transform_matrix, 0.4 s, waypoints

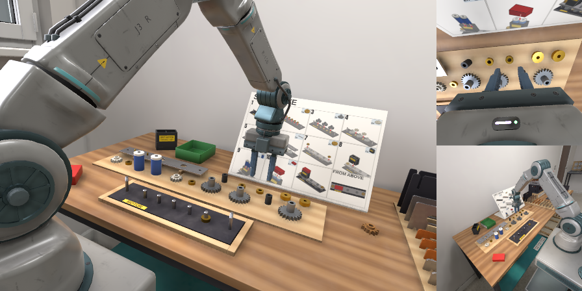R 596 -157 921, -1 0 -100, 0 -100 0, 38. Base. Camera -69 -311 1220, 87 38 -32, 43 -90 9
matrix: 1.000 -0.003 -0.006 0.596 -0.003 -1.000 -0.002 -0.157 -0.006 0.002 -1.000 0.921; gripper: 0.038
base: 0.000 0.000 0.000

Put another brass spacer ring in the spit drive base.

matrix: 1.000 -0.002 0.001 0.605 -0.002 -1.000 -0.004 -0.160 0.001 0.004 -1.000 0.899
